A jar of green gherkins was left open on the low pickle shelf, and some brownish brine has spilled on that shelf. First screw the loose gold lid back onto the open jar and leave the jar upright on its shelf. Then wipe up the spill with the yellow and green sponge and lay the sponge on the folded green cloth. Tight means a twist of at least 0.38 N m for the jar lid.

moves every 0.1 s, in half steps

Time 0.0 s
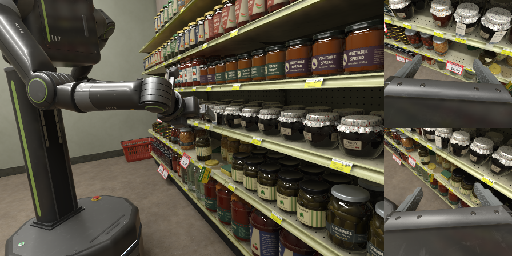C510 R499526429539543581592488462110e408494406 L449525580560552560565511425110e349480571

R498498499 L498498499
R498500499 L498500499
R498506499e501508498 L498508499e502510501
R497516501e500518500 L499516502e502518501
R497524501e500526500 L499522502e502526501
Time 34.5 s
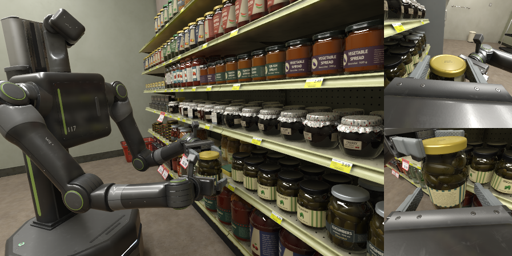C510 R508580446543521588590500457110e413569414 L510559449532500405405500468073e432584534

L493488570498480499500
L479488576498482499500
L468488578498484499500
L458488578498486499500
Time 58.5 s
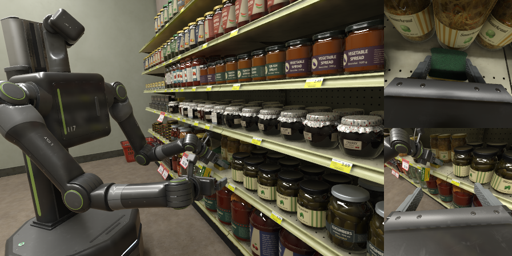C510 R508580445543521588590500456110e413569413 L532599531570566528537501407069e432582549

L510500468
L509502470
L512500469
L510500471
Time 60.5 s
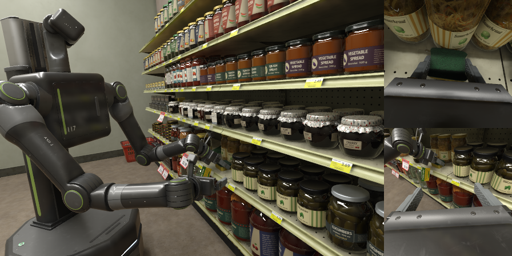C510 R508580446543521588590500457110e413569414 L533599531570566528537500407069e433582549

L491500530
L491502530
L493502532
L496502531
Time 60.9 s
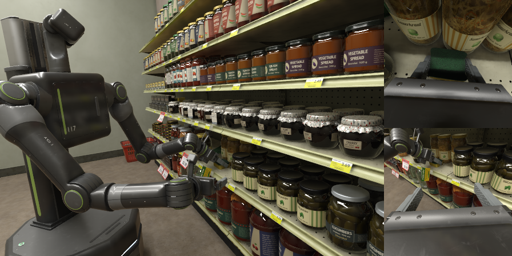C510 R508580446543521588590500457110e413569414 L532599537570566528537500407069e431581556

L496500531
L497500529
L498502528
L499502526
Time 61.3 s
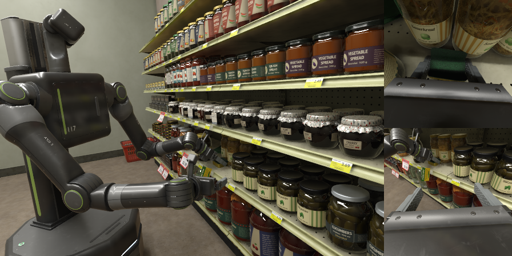C510 R508580446543521588590500457110e413569414 L531599543570566528537500407069e431579562

L497500522
L492500519
L485502507
L482502495
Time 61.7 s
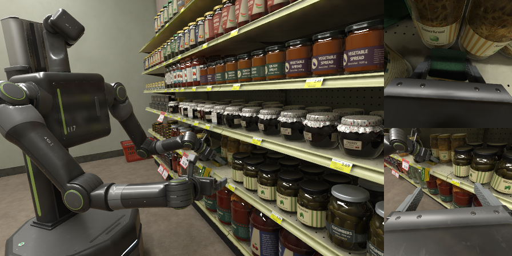C510 R508580446543521588590500457110e413569413 L530599546570566528537500407069e429577566

L484502481
L487500474
L491500467
L495500462
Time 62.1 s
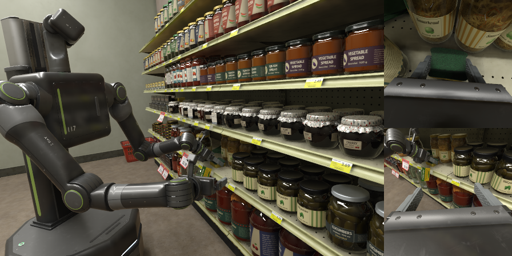C510 R508580446543521588590500457110e413569413 L527599541570566528537501407069e427580560

L496500461
L496500463
L496500463
L495500465
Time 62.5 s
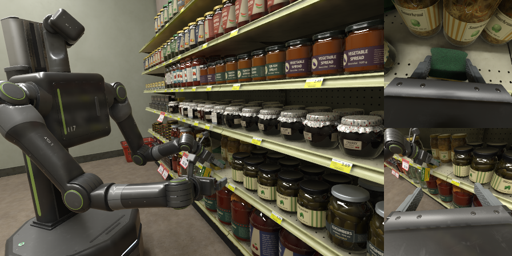C510 R508580445543521588590500456110e413569413 L527599533570566528537501407069e427583551

L489500473
L484502484
L481502499
L481502514
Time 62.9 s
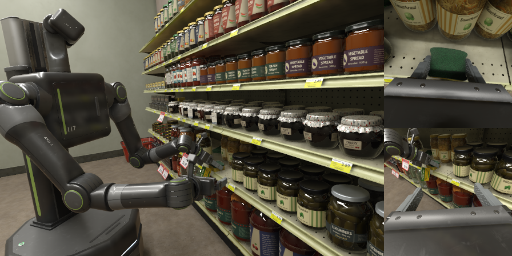C510 R508580445543521588590500456110e413569413 L524599529570565528537500407069e424584547

L482500526
L482502534
L484502537
L484502537
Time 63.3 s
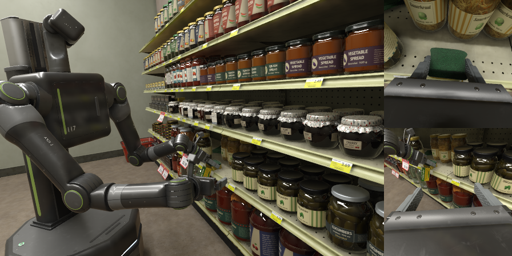C510 R508580446543521588590500457110e413569413 L521599535570565528537500407069e421583554

L484502537
L486500534
L488502528
L491502520
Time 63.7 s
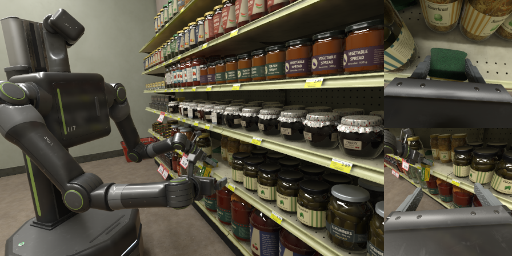C510 R508580446543521588590500457110e413569414 L518599542570566528537500407069e419581563

hold
L498500506
hold
hold
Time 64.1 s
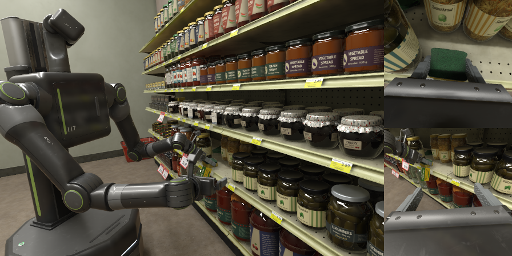C510 R508580446543521588590500457110e413569413 L518599544570566528537500407069e418580565

L500500500501500498500
L500500500502500494500
L497500501505500486500
L497500501508500481500
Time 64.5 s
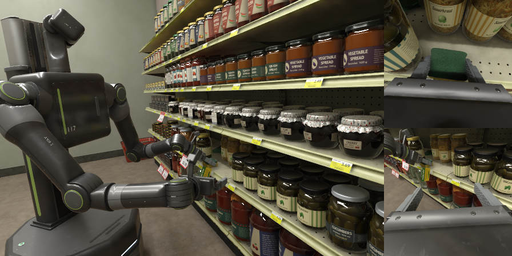C510 R508580446543521588590500457110e413569413 L518599543573561529537500407069e416581563

L497496501510500478500
L496492499509500477500
L488486499508500478500
L482478498507500483500
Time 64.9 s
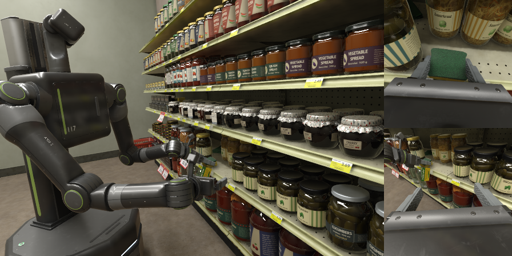C510 R508580446543521588590500457110e413569413 L517597543582547532537499407069e408584559

L468472497505500489500
L456470497503500492500
L441474501
L432480507501500498500
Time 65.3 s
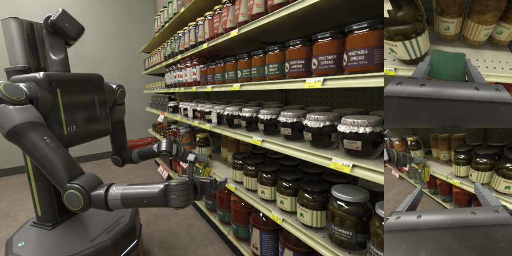C510 R508580446543521588590500457110e413569413 L509592543585541533537500407068e397584556

L434488522501502498500
L440492541
L448494561500504500500
L454496577500504500500
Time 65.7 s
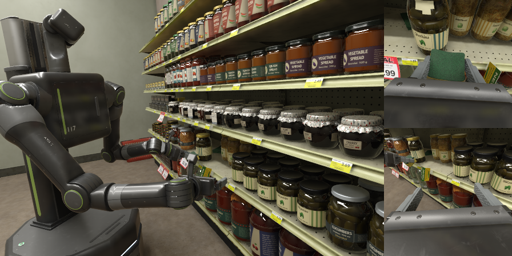C510 R508580446543521588590500457110e413569413 L495590550585541532536500407068e383577567

L460498586500504500500
L462498590500504500500
L465498590500504500500
L470498589501504498500
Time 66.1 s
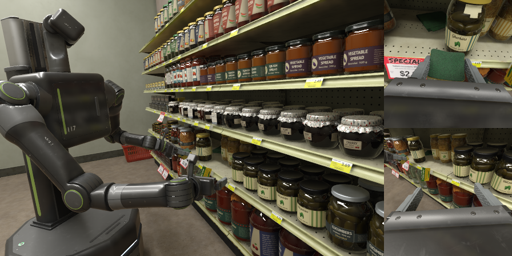C510 R508580446543521588590500457110e413569413 L486590571586541529532500405068e379555596

L486500580501504498500
L502500572
L518500559500502500500
L527500545
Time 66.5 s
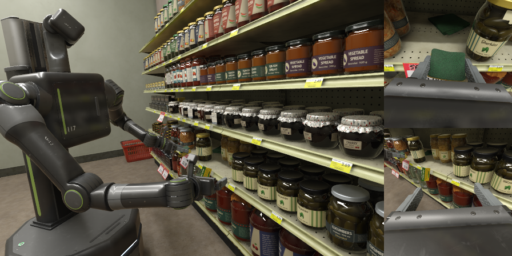C510 R508580446543521588590500457110e413569413 L486590587587541526529500404068e385535611

L524500529
L515500517
L507498507
L502498501500502500500
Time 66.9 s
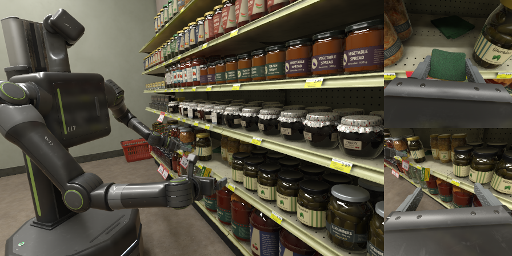C510 R508580446543521588590500457110e413569413 L490591592587541526529500404068e390532613

hold
hold
L508498503
L520498506
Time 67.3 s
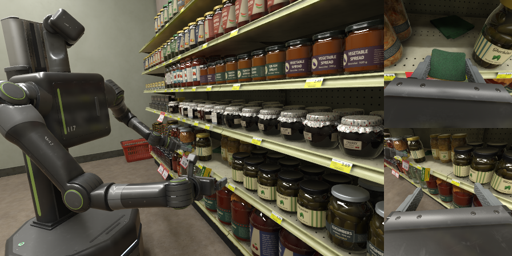C510 R508580446543521588590500457110e413569413 L491591592588541525528500404068e390531613

L537498513
L550500520500502500500
L565500523
L572500526501502498500
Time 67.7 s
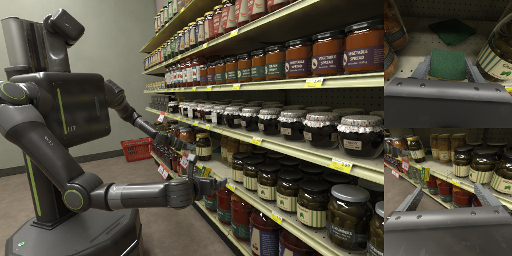C510 R508580446543521588590500456110e413569413 L502591596588541524527500404068e399532614

L574500527501504498500
L571500524
L570498519500502500500
L567498515
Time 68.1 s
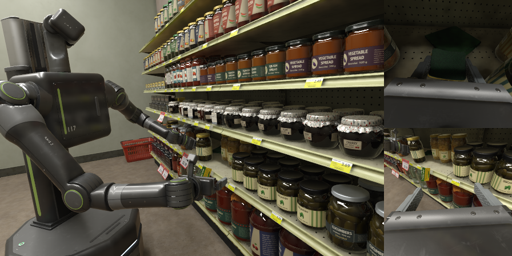C510 R508580446543521588590500456110e413569413 L518592601589541523525500403068e409535612

L566496514
L564496510500502500500
L562498509
L562498509
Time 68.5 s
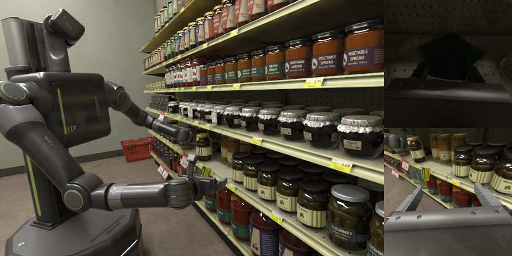C510 R508580446543521588590500456110e413569413 L531592603589541522524500403068e419541609

L558498508
L549500507
L535504505
L522506503
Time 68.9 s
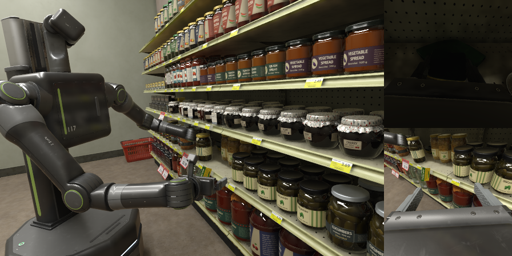C510 R508580446543521588590500456110e413569413 L544593605589541521524500403068e427546604

L509508501500502500500
L502508501
L500506500
L500504500
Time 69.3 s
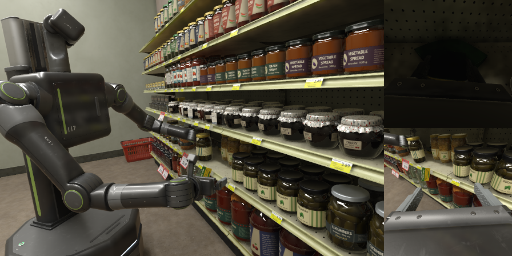C510 R508580446543521588590500457110e413569413 L545595605589541521523499403069e428548602

hold
hold
hold
L497500501
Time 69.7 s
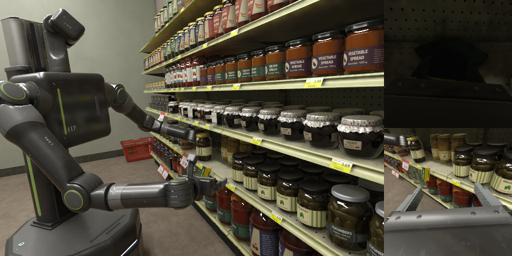C510 R508580446543521588590500457110e413569413 L546595605589541521523499403069e428548602

L496502499
L491502499
L487502498
L482500498
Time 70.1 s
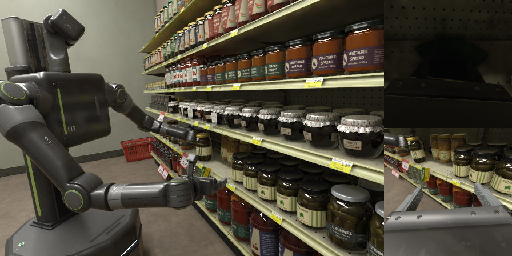C510 R508580446543521588590500457110e413569413 L544596605589541521523499403069e427548602

L477498499
L474498499
L473498496
L473498496
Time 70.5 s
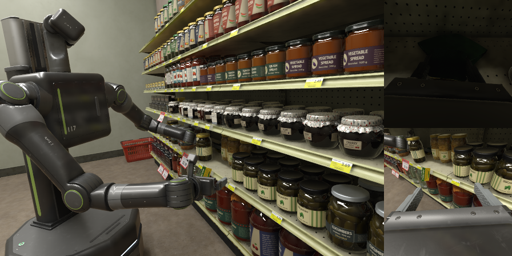C510 R508580446543521588590500457110e413569413 L539596605589541521523499403069e423546604

L475498497
L481498496
L486500500
L491498499
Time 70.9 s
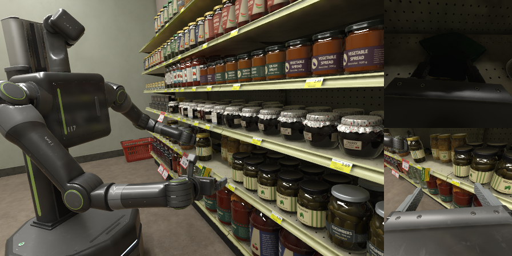C510 R508580446543521588590500457110e413569413 L535596604589541521523499403069e420545606

hold
hold
hold
L497492501502500497500
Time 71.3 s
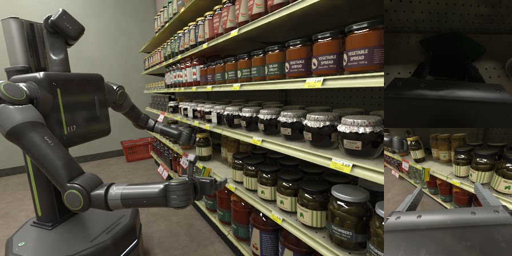C510 R508580446543521588590500457110e413569413 L535596604589541521523499403069e420545606

L496486499502500494500
L496480499503500492500
L496474499502500489500
L499474497502500489500
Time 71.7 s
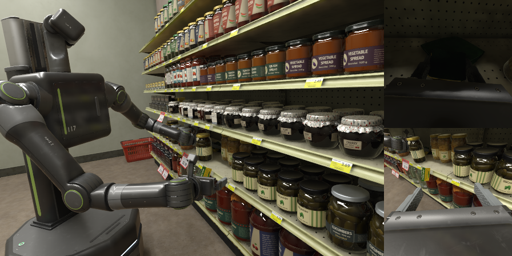C510 R508580446543521588590500457110e413569413 L534592604591535521523500403068e418543607

L506478499501500491500
L522484500502500494500
L537490503
L544496503
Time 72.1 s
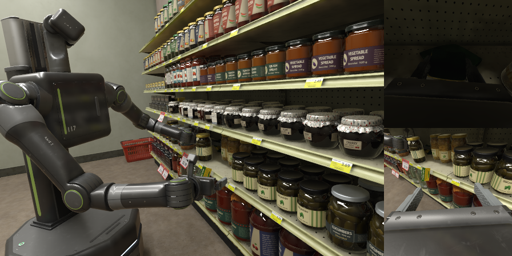C510 R508580446543521588590500456110e413569413 L539589604592531522523500403068e421545606

L545498502500502500500
L545496502
L542496502
L535496502
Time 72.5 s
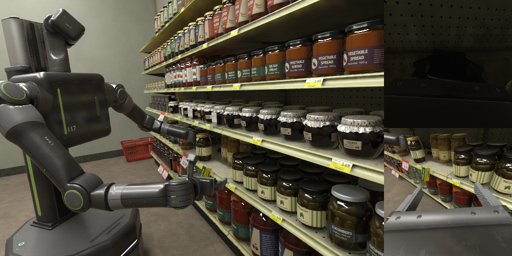C510 R508580446543521588590500456110e413569413 L549589605593531521522500402068e429548602

L528496502500502500500
L514496500
hold
hold
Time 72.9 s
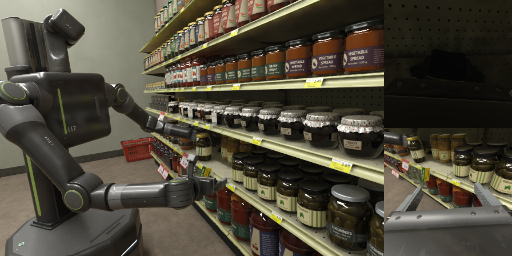C510 R508580446543521588590500457110e413569413 L553589605593531520521500402068e432549600

L497502501499500502500
L498506499499500504500
L500508500499500509500
L499512502498500511500
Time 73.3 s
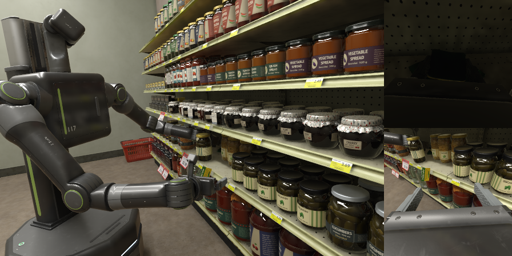C510 R508580446543521588590500457110e413569413 L553591605592535520521500402068e433549599

L497514501498500511500
L498514499498500511500
L498510499498500511500
L498506499
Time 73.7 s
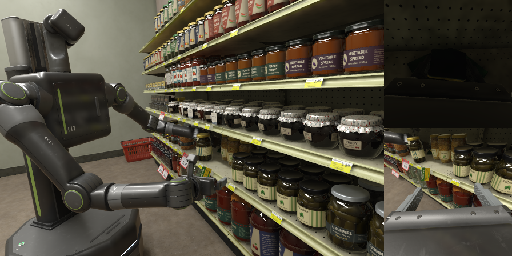C510 R508580446543521588590500457110e413569413 L553594605588543519521500402069e434549599

L497504501499500504500
hold
hold
hold
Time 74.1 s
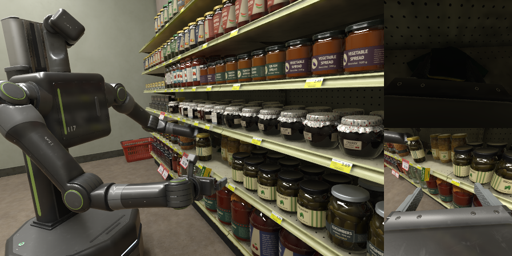C510 R508580446543521588590500457110e413569413 L553594605588544519521500402069e435548599

L498498499500498500533
hold
hold
hold
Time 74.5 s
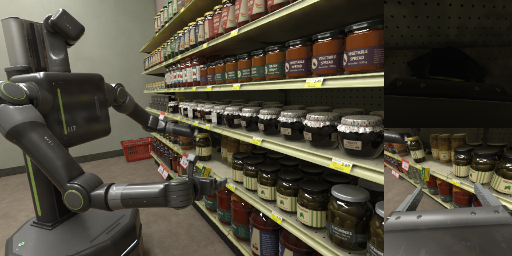C510 R508580446543521588590500457110e413569413 L553594605587544519522500402069e435549599

hold
hold
hold
L497496501
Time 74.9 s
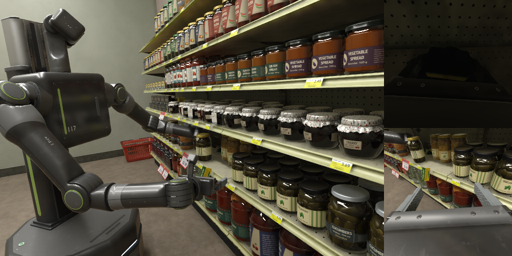C510 R508580446543521588590500457110e413569413 L553594605587545519522500402102e435549599

hold
hold
hold
L494494498501500498500
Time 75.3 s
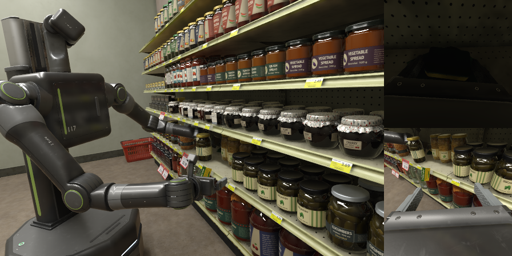C510 R508580446543521588590500457110e413569413 L553594606587544519522500402102e435549599

L488492496501500496500
L476490496502500494500
L467488494502500494500
L457488495502500494500
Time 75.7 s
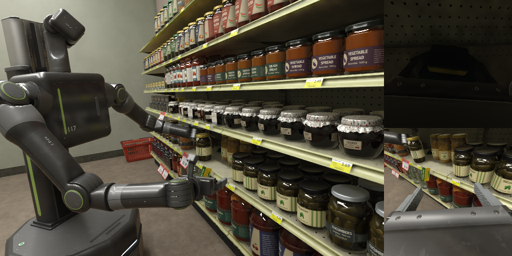C510 R508580446543521588590500457110e413569413 L548593605589541520522500402102e430547602

L450488495502500494500
L442490496501498496500
L435492499499498497500
L430496500499498497500
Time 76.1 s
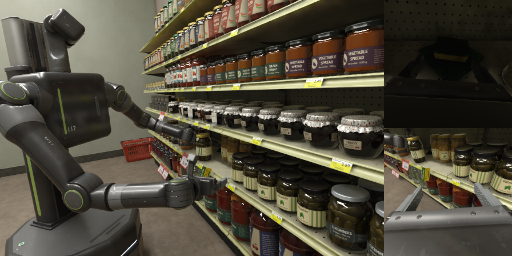C510 R508580446543521588590500457110e413569413 L536591604590538521523500403102e420542607

L428498499501498498500
L426498495500496500500
L422496490
L418496482499498502500
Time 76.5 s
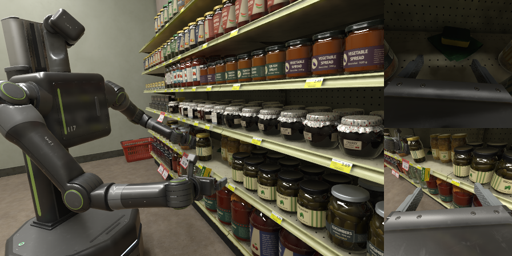C510 R508580446543521588590500457110e413569413 L520591603590538523525500403102e410535612

L415496475499496504500
L414496470499496504500
L412496469499498504500
L412496469499498504500
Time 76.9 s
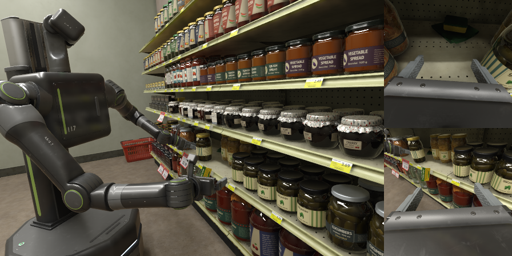C510 R508580446543521588590500457110e413569413 L501590597588541525527500404102e399529615

L415496468498496503500
L421496470
L431496474501498503500
L449496482501498503500
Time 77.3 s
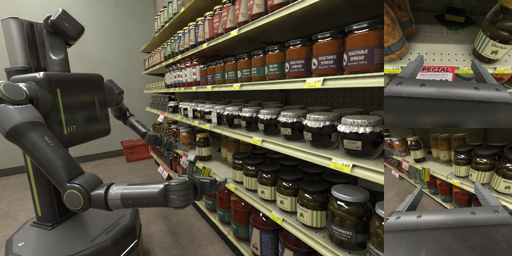C510 R508580446543521588590500457110e413569413 L483590590586543527530500404102e386529613

L467498487
L483500496
hold
L500498500
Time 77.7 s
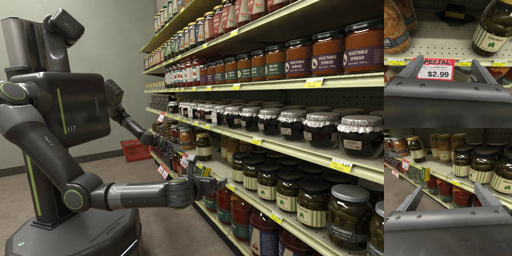C510 R508580446543521588590500457110e413569413 L479590589586544527530500405102e382529612

hold
hold
hold
hold
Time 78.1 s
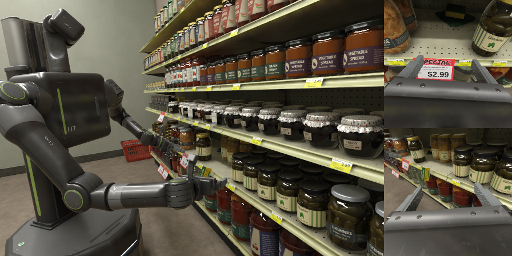C510 R508580446543521588590500457110e413569413 L479590589586544527530500405102e382529612

hold
hold
hold
hold
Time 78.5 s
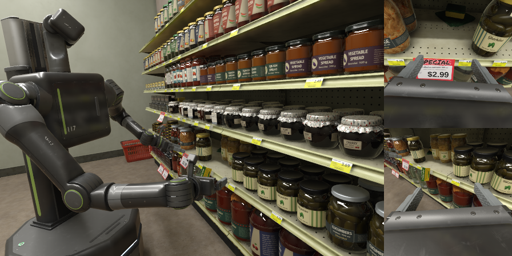C510 R508580446543521588590500457110e413569413 L479590589586544527530500405102e382529612

hold
hold
hold
hold
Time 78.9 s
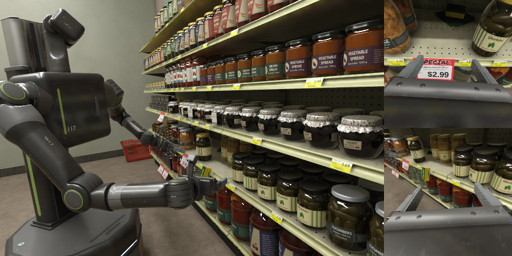C510 R508580446543521588590500457110e413569413 L479590589586544527530500405102e382529612

hold
hold
hold
hold
